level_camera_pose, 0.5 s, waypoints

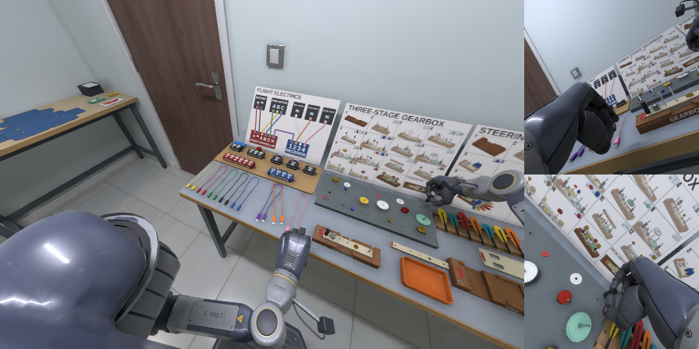R 599 505 383, 0 100 3, 22 -3 98, 1, tips 18 34 106, 19 56 108, 7 45 64, -10 42 58, -22 41 52. L 129 503 234, 39 65 66, -19 75 -63, 0, tips 21 -44 80, 18 -48 125, 6 -43 74, -10 -40 66, -22 -38 60. Base. Camera 573, 0 70 71, 100 0 0
R650626346500600503522497598001t500500500i500500500m500500500r500500500l500500500 L532626308539565566481575437000t500500500i500500500m500500500r500500500l500500500 B500500500

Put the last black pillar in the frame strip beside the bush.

R611619322501600505536495593000t501504498i501496498r500499501 Lt501499501i499499501m500500501l500500501
